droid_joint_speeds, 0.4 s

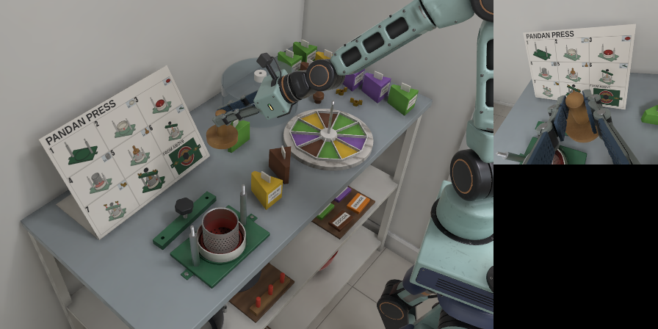R joints 51 15 57 126 19 -10 147, 620 41 1153, 81 14 -57, 18 -98 1, 27. Torso joints 408. Base. Camera 125 907 1941, 32 -65 -69, -89 -45 0

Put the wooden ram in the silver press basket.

[-0.71, -0.20, -0.26, 0.25, 0.48, -0.26, -0.06, 0.87, -0.002, 0.000, 0.000, 0.000]
